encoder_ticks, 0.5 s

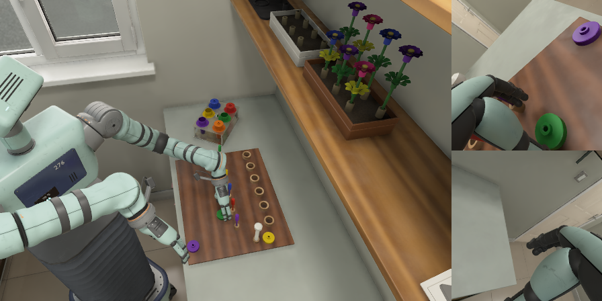R joints 126 34 -99 95 -115 80 -113, 481 38 363, 0 0 -100, 100 0 0, 81, tips 13 -10 103, 18 89 104, 3 90 105. L joints 5 36 8 103 82 -90 -4, 422 358 54, 0 0 -100, -83 56 0, 77, tips 13 6 105, 18 -84 105, 4 -85 105. Torso joints 339. Base. Camera 782 -174 1096, -37 57 -74, 83 55 1
3483,2438,923,3130,738,2953,758,81,13,-10,103,18,89,104,3,90,105,2104,2456,2134,3222,2980,1028,2004,77,13,6,105,18,-84,105,4,-85,105,339,0,0,2048

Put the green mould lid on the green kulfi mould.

3483,2438,923,3130,738,2953,758,81,13,-10,103,18,89,104,3,90,105,2094,2426,2125,3177,2943,1078,1940,41,13,-13,105,17,-62,105,4,-64,105,339,0,0,2048
